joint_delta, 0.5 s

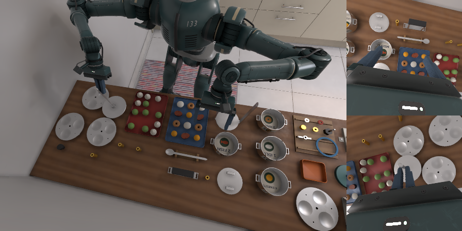R joints 99 64 -90 118 -103 72 44, 494 -240 193, 49 13 -86, 23 -97 -1, 8. L joints 119 69 -100 125 -99 85 66, 447 290 245, 49 9 -87, 17 -99 0, 110. Torso joints 344. Base. Camera 680 279 833, -31 -21 -93, -44 90 -6

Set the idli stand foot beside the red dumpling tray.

R496504500519494500511493 L500501500501500500500500 B500500500
